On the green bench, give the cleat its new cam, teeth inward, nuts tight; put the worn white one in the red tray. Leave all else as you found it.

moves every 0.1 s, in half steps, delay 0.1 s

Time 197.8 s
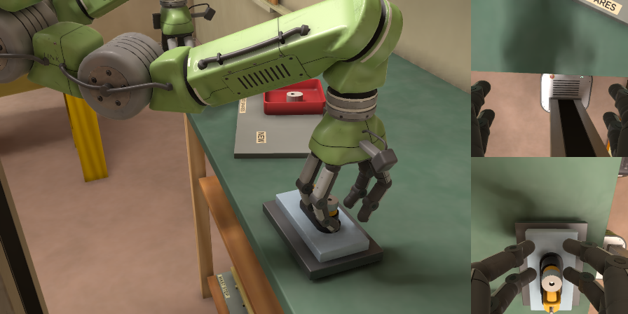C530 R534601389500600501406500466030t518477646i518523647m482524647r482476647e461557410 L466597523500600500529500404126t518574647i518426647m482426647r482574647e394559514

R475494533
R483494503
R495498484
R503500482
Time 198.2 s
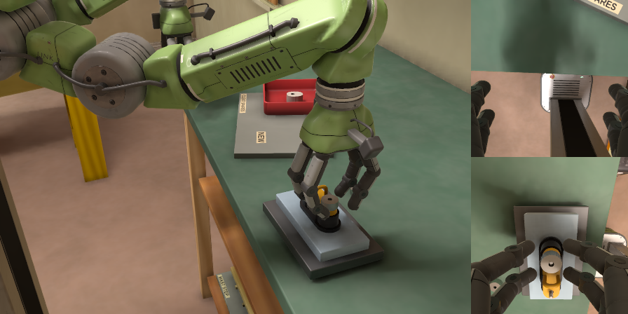C530 R531600394501600500406501465030t518477646i518523647m482524647r482477647e458557411 L466597524500600500529500404126t518574647i518426647m482426647r482574647e394559514

R504500486
hold
hold
hold
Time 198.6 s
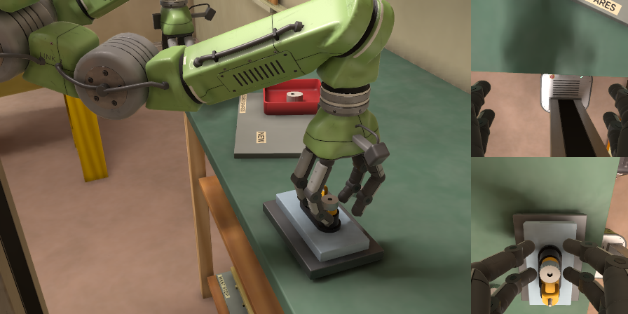C530 R532600391500600500406500465030t518477646i518523647m482523647r482477647e459557410 L466597523500600500529500404126t518574647i518426647m482426647r482574647e394559514

hold
hold
R506500487500502500500
R513502479500504500500
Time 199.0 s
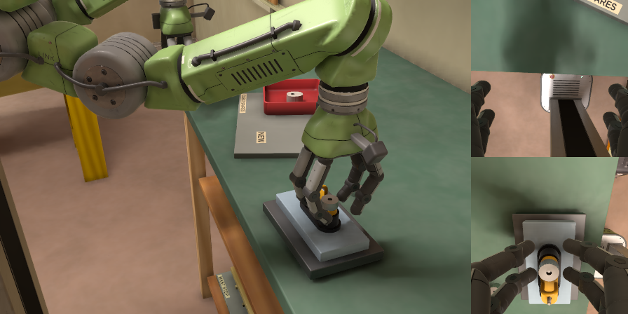C530 R532600391500600500406500466030t518477646i518523647m482523647r482477647e460557410 L466597524500600500529500404126t518574647i518426647m482426647r482574647e394559514

R505500509
R489498541
R477496532
R473498505
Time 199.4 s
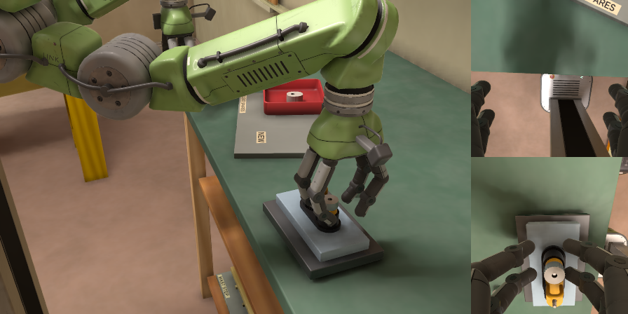C530 R532600394500600500406500467030t518477646i518523647m482524647r482477647e458558412 L466597523500600500529500404126t518574647i518426647m482426647r482574647e394559514

R487498470
R509498453
R525500467
R524502497
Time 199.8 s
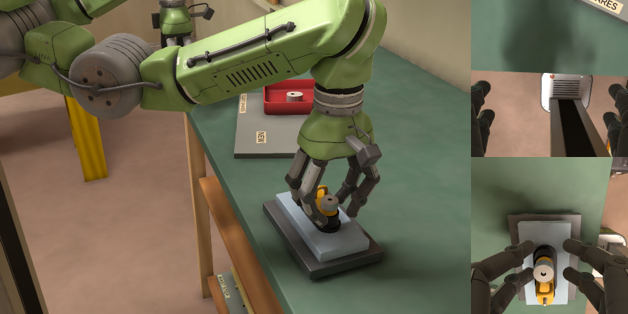C530 R531600388500600500406500467030t518477646i518523647m482523647r482476647e461557409 L466597524500600500529500404126t518574647i518426647m482426647r482574647e394559514

R507498531
R484496549
R470496536
R471496506
